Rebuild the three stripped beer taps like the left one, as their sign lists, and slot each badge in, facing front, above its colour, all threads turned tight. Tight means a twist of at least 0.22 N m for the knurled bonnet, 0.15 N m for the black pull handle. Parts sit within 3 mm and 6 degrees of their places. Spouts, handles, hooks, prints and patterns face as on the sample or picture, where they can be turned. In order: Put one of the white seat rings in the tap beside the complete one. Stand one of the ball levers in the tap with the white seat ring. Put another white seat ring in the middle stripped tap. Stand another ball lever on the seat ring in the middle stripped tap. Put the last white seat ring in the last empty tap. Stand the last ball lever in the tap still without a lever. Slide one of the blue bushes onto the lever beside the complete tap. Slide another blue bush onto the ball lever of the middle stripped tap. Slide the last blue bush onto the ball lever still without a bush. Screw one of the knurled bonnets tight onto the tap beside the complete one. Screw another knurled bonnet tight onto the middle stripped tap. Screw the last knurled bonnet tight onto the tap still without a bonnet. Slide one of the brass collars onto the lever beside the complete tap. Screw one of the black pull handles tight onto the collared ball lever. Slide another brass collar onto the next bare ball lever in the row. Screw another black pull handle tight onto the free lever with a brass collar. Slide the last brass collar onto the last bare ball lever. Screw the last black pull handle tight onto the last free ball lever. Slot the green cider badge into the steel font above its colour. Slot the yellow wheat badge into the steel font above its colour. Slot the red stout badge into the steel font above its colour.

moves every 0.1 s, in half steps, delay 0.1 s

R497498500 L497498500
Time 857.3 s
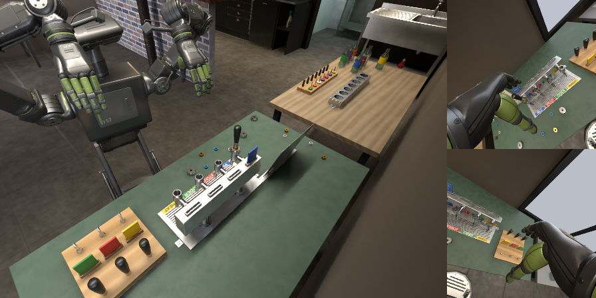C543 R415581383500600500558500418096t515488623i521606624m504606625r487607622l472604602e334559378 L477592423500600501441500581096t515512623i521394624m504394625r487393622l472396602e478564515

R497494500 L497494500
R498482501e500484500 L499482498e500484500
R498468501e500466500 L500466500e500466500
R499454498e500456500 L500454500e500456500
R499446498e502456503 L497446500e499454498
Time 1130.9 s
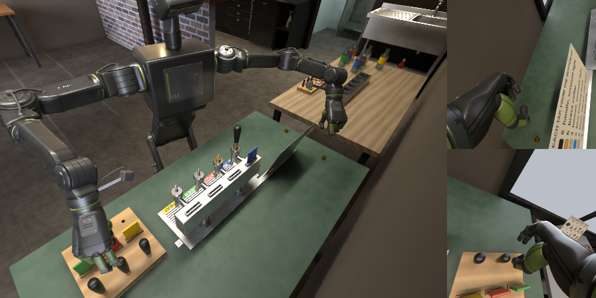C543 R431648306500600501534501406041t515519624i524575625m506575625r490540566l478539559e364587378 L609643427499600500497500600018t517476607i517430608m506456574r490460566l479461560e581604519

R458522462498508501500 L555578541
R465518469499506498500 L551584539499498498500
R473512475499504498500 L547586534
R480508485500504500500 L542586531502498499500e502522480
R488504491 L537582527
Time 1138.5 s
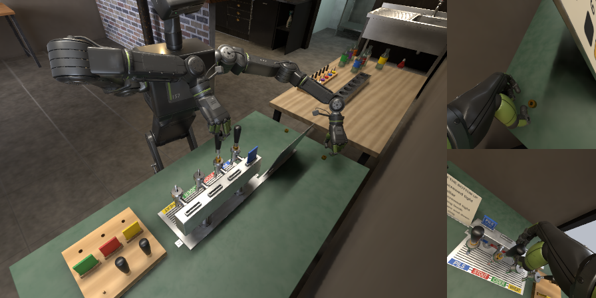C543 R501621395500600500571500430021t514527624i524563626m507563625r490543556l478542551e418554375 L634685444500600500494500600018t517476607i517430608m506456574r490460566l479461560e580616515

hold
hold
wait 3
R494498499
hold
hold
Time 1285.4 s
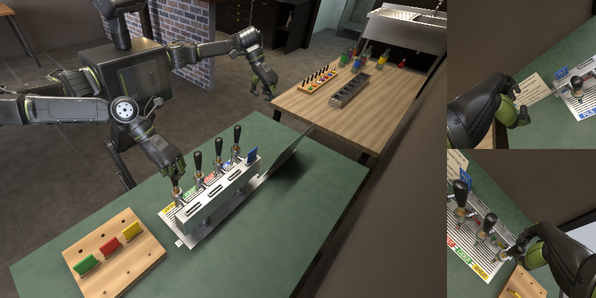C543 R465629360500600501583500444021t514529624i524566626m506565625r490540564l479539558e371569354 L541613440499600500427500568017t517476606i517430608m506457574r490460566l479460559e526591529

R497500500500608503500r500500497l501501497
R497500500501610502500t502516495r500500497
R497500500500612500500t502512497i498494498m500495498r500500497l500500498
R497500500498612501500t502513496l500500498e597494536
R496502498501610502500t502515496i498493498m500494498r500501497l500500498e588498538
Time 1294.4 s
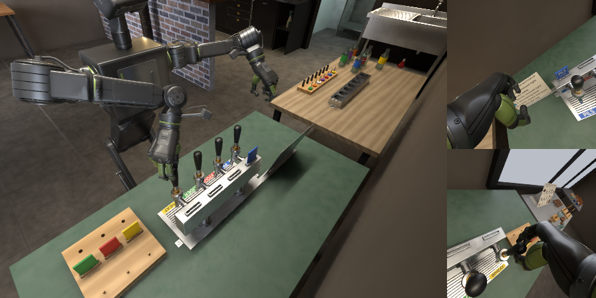C543 R465630361500600500465500406021t514530624i524566625m506565624r491540560l479539554e403560365 L541613441499600500427499568017t517476606i517430608m506457574r490460566l479460559e526591529

R495500497501602502500t500499500i500501500m500501500
R493500498500528500500t500498500i500504500m500504500e518498514
R493500498500442500500t501497500i500505500m500505500
R494498499502400499500i500503500m500503500
R496498501502390499500
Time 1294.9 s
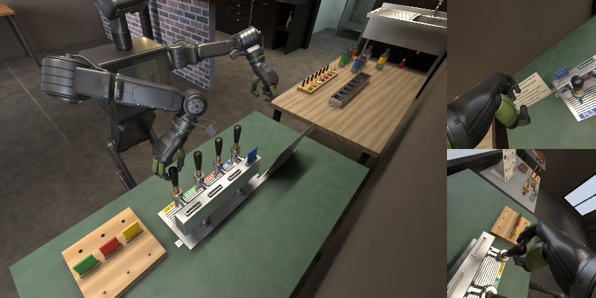C543 R465630360500600499431499428029t514525624i524569625m506569624r491540561l479540555e410560370 L541613440499600500427499568017t517476606i517430608m506457574r490460566l479460559e526591528

R496498501502388499500t500501499
R498498501500388500500
R498498501499390498500t500498500m500501500r500500502l500500502
R498498501500390497500t500503501i500497501m500497501r499501505l500500505
R496498501502394499500t500502501
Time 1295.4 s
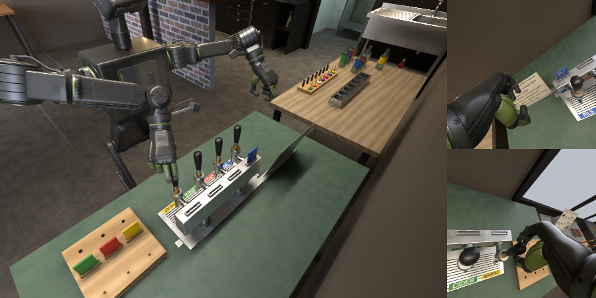C543 R465630360500600500528500404030t515525624i524570625m506570624r491540561l479539556e388560360 L541613440499600500427499568017t517476606i517430608m506457574r490460566l479460559e526591529

R494498499500398500500t500504500i500496500m500496500l500500502e416538477
R497498500499408498500t500505500i500496500m500495500r500500501
R498496501500418497500i500498500m499500500
R498496501502426499500t500504500m500501500
R498498501502476499500t501504499i499494499m500497499
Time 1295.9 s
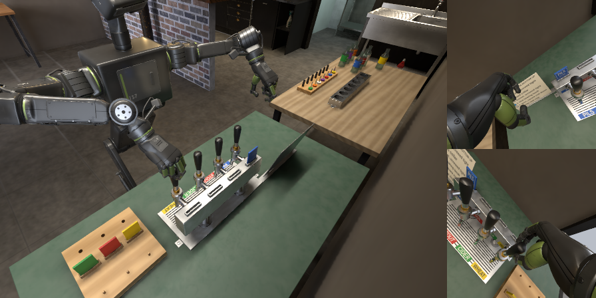C543 R465630360500600499593500463023t515529625i524568626m506566626r490540566l478539560e367569354 L541613440499600500427499568017t517476606i517430608m506457574r490460566l479460559e526591529

R498498501502538499500t501509497i499491498m500492498r500500497l501500498
R498498504501570502500t501510496m500492497
R497500502501586502500t501511496r500500497l501500497
R498500501500596500500t502513496i498491497m500492497r500500497
R498498501500604500500t502515496i498490497m500492497l501500498
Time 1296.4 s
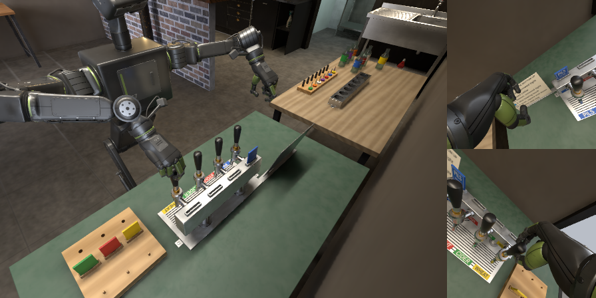C543 R465630360500600500578500438021t514530624i525567626m506565625r490540563l479539557e372567355 L541613440499600500427499568017t517476606i517430608m506457574r490460566l479460559e526591529

R497498500500608500500r500500497l500500498
R497500500500612503500t502516495l500500498e605474537
R497500500500612503500t502515496i498492498m500494498
R496498498500612500500t501507498i499497499m500497499
R496500498500610500500t500499500i500501500m500501500r500500501l500500501
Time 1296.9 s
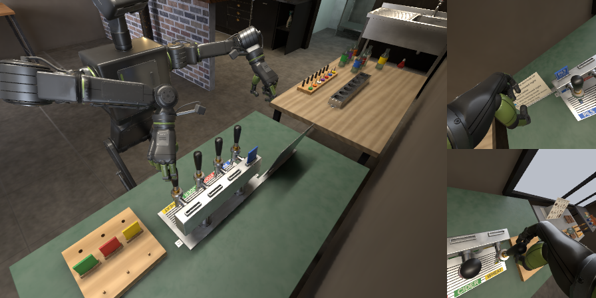C543 R465630361500600500489500401020t515530624i524566625m506564625r490540560l479540554e398560363 L541613440499600500427499568017t517476606i517430608m506457574r490460566l479460559e526591529

R496500498500576500500t500498500i500503500m500503500
R494498499500532500500t500497500i500505500m500505500
R494498499t501495500i500506500m500506500r500500502l501500502
Rt502495500i500503500l500500502
R497498500500496500500r500500502
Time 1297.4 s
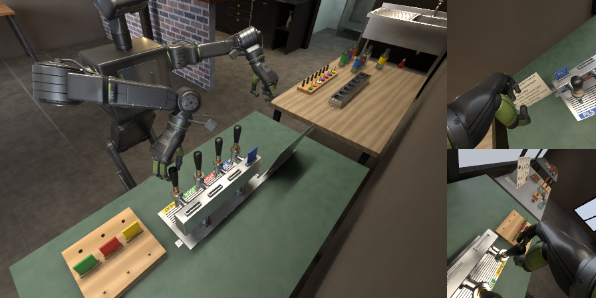C543 R465630361500600500437500422031t514524624i524571625m506569625r490540561l479539555e408562367 L541613440499600500427499568017t517476606i517430608m506457574r490460566l479460559e526591529

R499498498500466500500r500500502l500500502e485490497
R497498500500422500500r500500502
R496498501500396500500r500500502l500500502
R496498501499390498500r500500502
R496496501500390497500e406508467
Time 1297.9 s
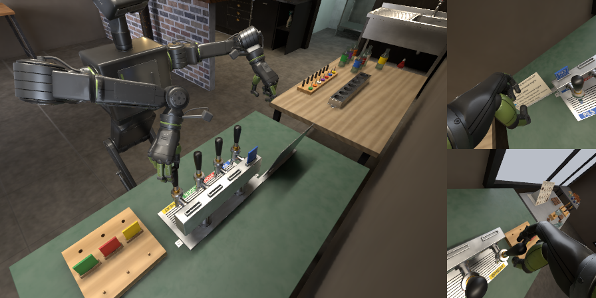C543 R465630360499600500482500402035t515521624i524572626m506572625r490540564l478539558e399560364 L541613440499600500427499568017t517476606i517430608m506457574r490460566l479460559e526591529

R496498501500390500500t500502500i499497500m500499500l501500501
R497498500499392498500t500505500i499494500m500496500
R498498501500396497500e412538475
R497496500502404499500t499504500i500499499m500496500
R497496500500414500500t499503500i500500499m500496500
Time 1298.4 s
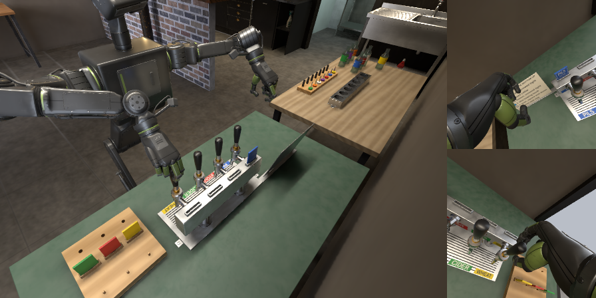C543 R465630360500600500580500440028t515526624i524568626m506568625r490540566l479539560e370568355 L541613440499600500427499568017t517476606i517430608m506457574r490460566l479460559e526591529

R498498501500422497500t500503500m500501500
R498498501500464497500t500504500i500501500
R497498502500526500500t500504500
R498498504501566502500t500504500
R500500503500582500500t500499500
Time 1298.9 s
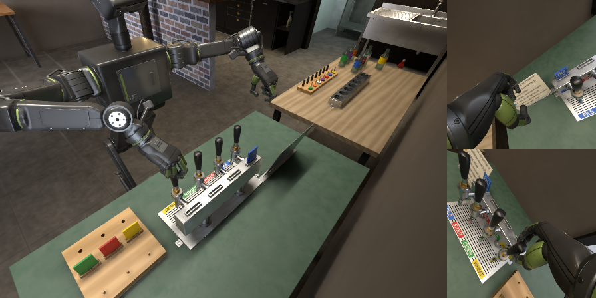C543 R464630360500600500595500468025t515530624i524570625m506569625r490540566l479539560e367571354 L541613440499600500427499568017t517476606i517430608m506457574r490460566l479460559e526591529

R500500500500594500500t501505498i500497499m500496499r500501499l500500499
R499498498500602500500t502512496i499494499m500493498r500500497l500500497
R499498498500608500500t503516495i499492499m500492498
R499498498500612503500m500495498r500500497l501500497e607472536
R499498498500612503500t503516495r500500497
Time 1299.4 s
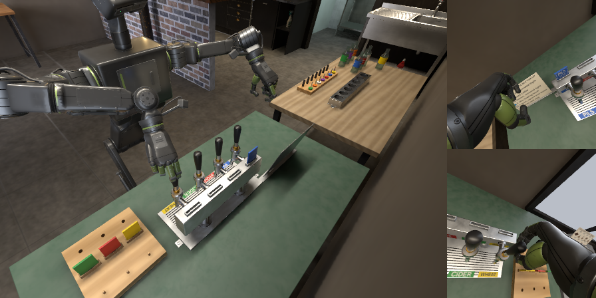C543 R464630361501600501535500406021t514531624i524568625m507566624r490540563l479539557e385563358 L541613440499600500427499568017t517476606i517430608m506457574r490460566l479460559e526591529

R499498498498612501500r500500497l500500498
R498498497500614500500r500500497l500500498e586506535
R496500495501612502500t502508498i500497499m500498499r500500499l500500499e576508535
R495500494501612502500t501500500i500501500m500499500r500500502l500500501e568504538
R493498495501562502500t501498500i500503500m500502500r500500502e537494527
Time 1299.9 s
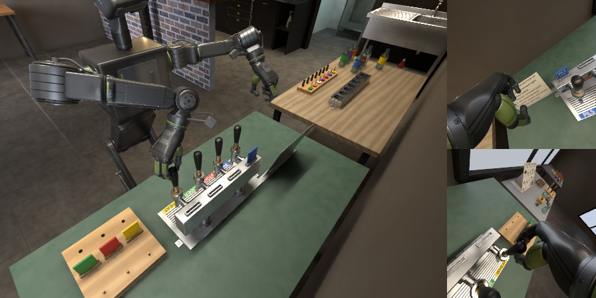C543 R465630361501600500436500423021t514530624i524567625m507565624r491540560l479540554e409562367 L541613440499600500427499568017t517476606i517430608m506457574r490460566l479460559e526591529

R495498497500474500500t501497500i500505500m500505500e491482505
R493500498500410500500i500503500m500505500
R493498501500392500500m500502500
R494498502500388500500
R497498502500388500500
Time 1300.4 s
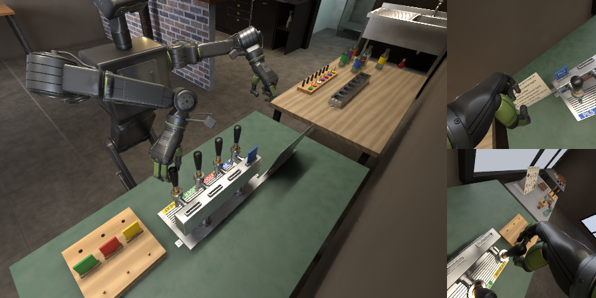C543 R465630360500600500457500410031t514524624i524571625m507570624r491540561l479540556e405558367 L541613440499600500427499568017t517476606i517430608m506457574r490460566l479460559e526591529

R498496501500390500500
R498496501500392500500t500498500m500501501r500500502l500500502
R497498500502392499500t501505500i500496500m500497501r499501505l500499504
R497498500502396499500t501505500
R497496500500402497500i500496500m500496500
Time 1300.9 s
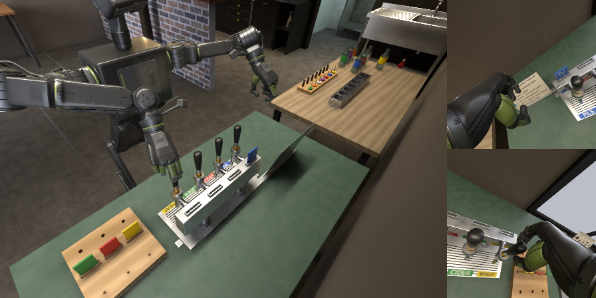C543 R465630361499600500557500418029t514525624i524570625m507569625r490540564l479539558e379562358 L541613440499600500427499568017t517476606i517430608m506457574r490460566l479460559e526591529

R497498500500414497500t500504500i500501500m500501500e445534488
R498498501500422500500
R498496501500454500500t500504499i499497499m500497499r500500499
R498498501500512497500t501509497i499493499m500492498r500500497l501501498
R498498501500558500500t501515495i499491498m499490497
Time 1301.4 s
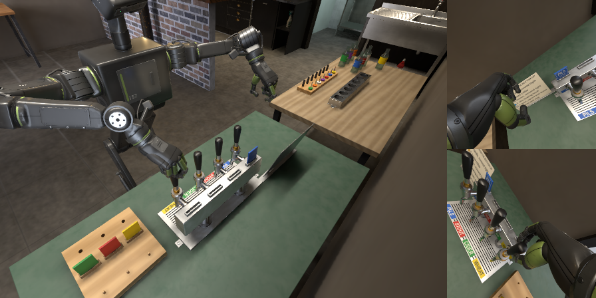C543 R464630360500600500597500477024t515530625i524570625m507569625r490540566l478539560e366570354 L541613440499600500427499568017t517476606i517430608m506457574r490460566l479460559e526591529

R498498501501580502500r500500497l501501497
R497498500500592500500t501515495i499492498m499491497r500500497
R497500500500602500500m500491497l500500498
R497500500500608500500r500500497l500500498
R496500498501610502500l500500498
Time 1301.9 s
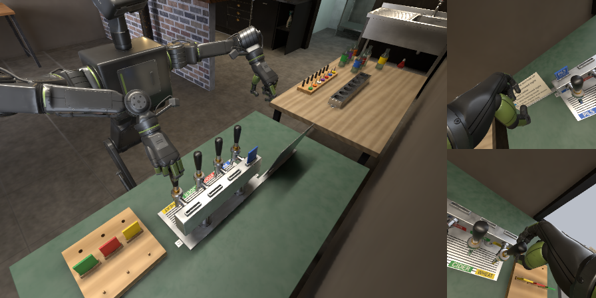C543 R465630361500600500556500417021t515531624i524567625m506566625r490540562l479540556e379563357 L541613440499600500427500568017t517476606i517430608m506457574r490460566l479460559e526591529

R495500497501610502500
R495500497498612501500t500510497i499496499m500496498e595494537
R493500498498612501500t500502500i500499500m500499500r500500501l500500501
R493500498501576502500t500499500i500503500m500503500
R493500498501490502500t500498500i500505500m500505500
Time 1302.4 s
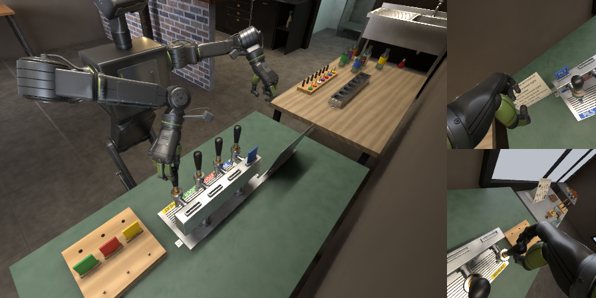C543 R465630361500600500457500410022t515529624i524566625m506565625r490540560l478540554e405560366 L541613440499600500427499568017t517476606i517430608m506457574r490460566l479460559e526591529

R493500498500420500500t501497499i500506500m500506500
R494496499500394497500i500501500m500503500e419492472
R496496501500388497500
R497496502500386500500
R500496503499388498500t499503501i500497501m500496501r500500505l501499505e401528468
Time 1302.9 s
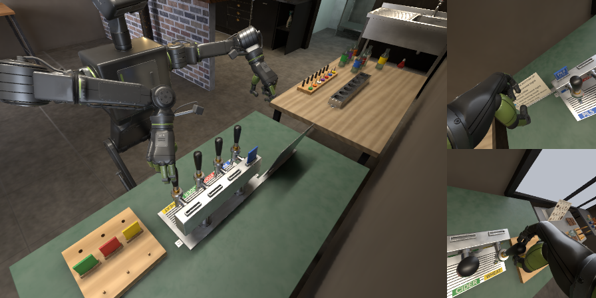C543 R464630360500600501513500401031t516525624i524571625m506571625r490540561l478540555e391560361 L541613440499600500427500568017t517476606i517430608m506457574r490460566l479460559e526591529

R498496501499394498500t499502501
R498498501499400498500t499503500i500496500m500495500r500500504
R498498501500410497500t500504500i500500499m500494500
R498496501500418497500t500504500m500499500
R497496502500432497500e474526493
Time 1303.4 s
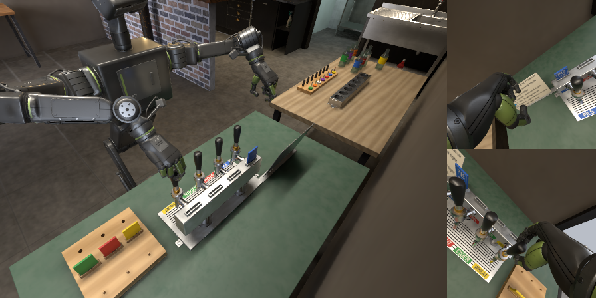C543 R464631360499600500589501455024t515528624i524569625m506566626r490540566l479539560e369569354 L541613440499600500427499568017t517476606i517430608m506457574r490460566l479460559e526591529

R498496504500462497500t500502499i500498500m500496498
R500496503502488499500t501508497i499494499m500492497r500500498l500500498
Rt501510497i499493499m500491497r500500497l501500497
Rt501512497m500491497r500500497
R498496504500510500500t501515496i499493499m500490497r500500497l501501497
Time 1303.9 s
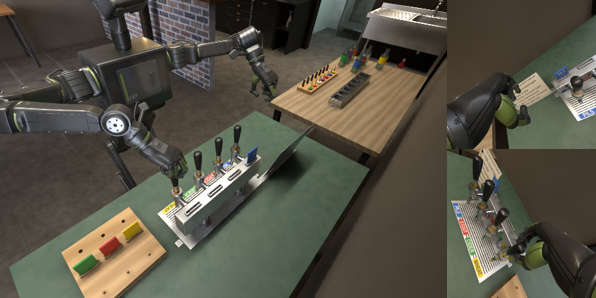C543 R465631360500600500599500485021t515530624i524568625m506565626r490540564l479539558e365573353 L541613440499600500427499568017t517476606i517430608m506457574r490460566l479460559e526591529

R497496505500538500500r500500497
R495498504500564500500m500490496r500500497l500500498e524494501
R497498502500580500500i499493498r500500497l500500498
R497498502500592500500
R498498501498602501500r500501497l500501498
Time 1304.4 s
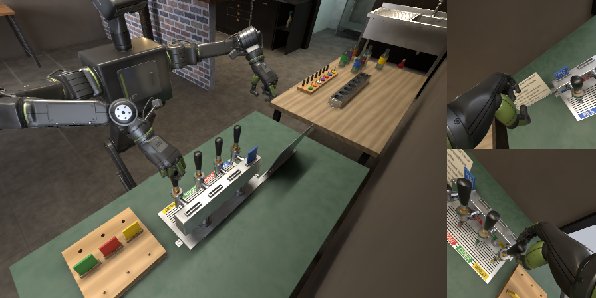C543 R464630360500600501580500440021t515531624i524568625m506566626r490540559l479540554e373569354 L541613440499600500427499568017t517476606i517430608m506457574r490460566l479460559e526591529

R498500501500608503500
R497500500500612500500
R497500500500612500500t501513496i499494499m499491497r499501499l500501499
R496500498498610501500t501515495
R496500498500610503500r500501499l500501499e589490542
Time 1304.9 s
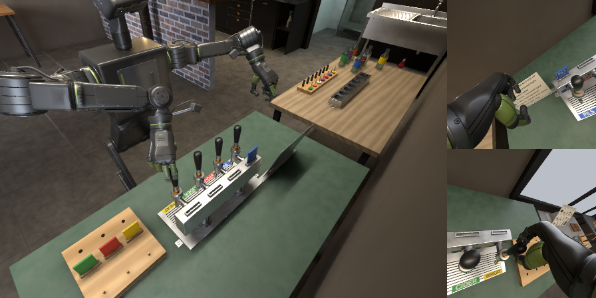C543 R465630361501600501501501400021t515530624i524567625m506565625r490541557l479541552e394564360 L541613440499600500427500568017t517476606i517430608m506457574r490460566l479460559e526591529

R495500497501610502500t501511497i499496499m500494498e581484548
R495500497500610500500t500504500i500499500m500499500e570490544
R493500498498590501500t500499500i500502500m500502500r500499501l500499501
R493500498500508500500t500498500i500505500m500504500
R495500497500430500500t501495500i500507500m500507500
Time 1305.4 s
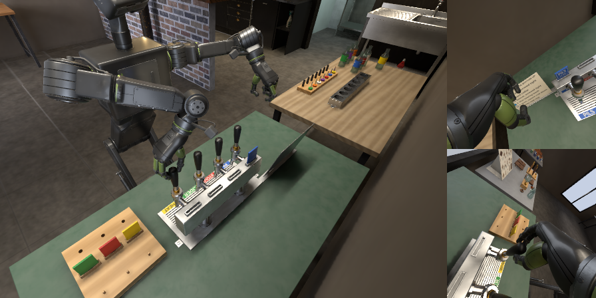C543 R465630361500600500417500444023t515528625i524567625m506565626r490542556l478541551e413562370 L541613440499600500427500568017t517476606i517430608m506457574r490460566l479460559e526591529

R493496498499394498500t500495499i500503500m500506500r500499502l500500502e444474483
R494496502499388498500t500496499r500499506l501498503
R497498502500390500500t500498500l501499505
R500498500500390500500
R499498498502390499500r500500502l500500503
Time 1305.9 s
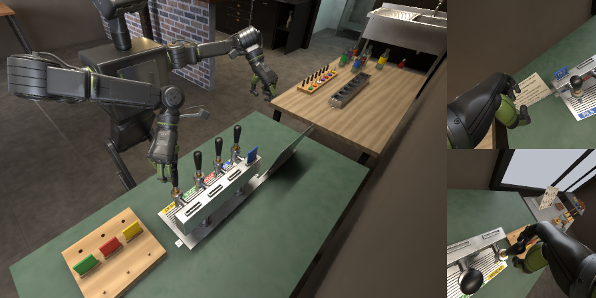C543 R464631361500600500490500401035t515521624i524572625m506572625r490540562l479539555e397558364 L541613440499600500427500568017t517476606i517430608m506457574r490460566l479460559e526591529

R497498500502392499500t500505500i500496500m500495500r500500503l500500503
R496496501499396498500
R496496501499400498500t500505500i500496500m500495500
R497498500502408499500t500504500i500501500m500495500
R498498501502418499500t500504500m500499500e456532489
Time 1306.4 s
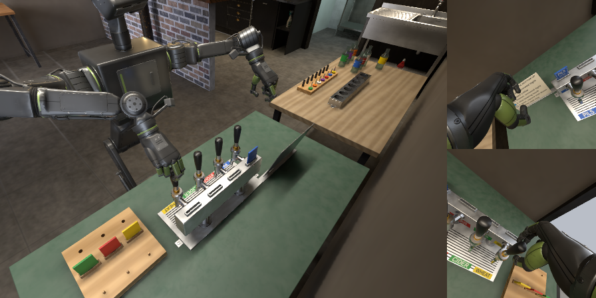C543 R464630360499600499579500438028t515526624i524570626m506567626r490540566l478539560e372567355 L541613440499600500427499568017t517476606i517430608m506457574r490460566l479460559e526591529

R498498501502434499500t500504500
R498498504502488499500t500504500
R498498504502544499500t500504500m501500499
R498498504500574500500t500499500m501498499
R500500503501590502500t501505498i500496499m500494498r500501499l500500499
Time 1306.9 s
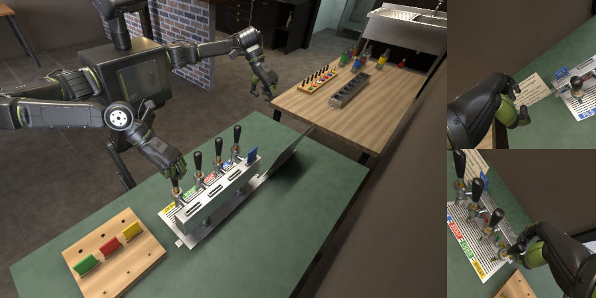C543 R464631360500600500593500463024t515531625i524571625m506568626r490540566l478539560e367570354 L541613440499600500427499568017t517476606i517430608m506457574r490460566l479460559e526591529

R500500500501600502500t502512496i499493499m499490497r500500497l500500497
R499500498500608500500t502517494i499492498m499489496l501500497
R496500498498612501500t501516495r500500497
R496500498498612501500t501515496i499495499m500492498r500500497l501501498e604478535
R496500498498612501500t500513496i499496499m500494498l500500498
